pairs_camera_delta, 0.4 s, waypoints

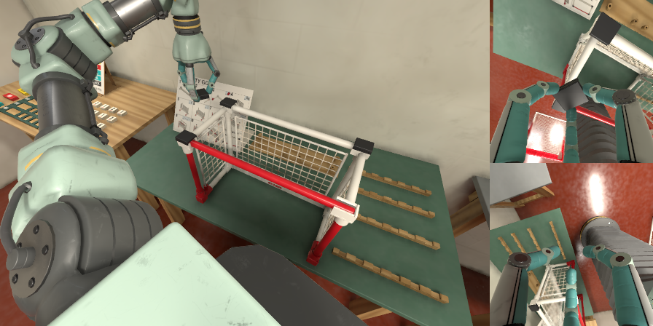R 498 161 160, 0 68 73, -95 22 -20, 41, tips 0 -29 147, 25 15 147, -25 14 146. L -132 -205 580, -1 68 74, 90 -32 30, 42, tips 0 28 146, 26 -15 146, -25 -15 146. Base. Head 41 47. Camera 712, 0 -68 -73

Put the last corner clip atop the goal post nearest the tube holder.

R: position x=+0 y=+0 z=+0 rotation rx=+0.0 ry=+0.0 rz=+0.0 grip=-1 thumb thumb_x=+0 thumb_y=-1 thumb_z=-1 index index_x=+0 index_y=+0 index_z=+0 middle middle_x=+0 middle_y=+0 middle_z=+0 | L: position x=+103 y=+63 z=-60 rotation rx=-0.7 ry=-21.2 rz=-23.6 grip=-14 thumb thumb_x=+0 thumb_y=-12 thumb_z=-4 index index_x=-18 index_y=+8 index_z=-7 middle middle_x=+17 middle_y=+7 middle_z=-7 | base forward=+0 left=-1 turn_left=+0.0
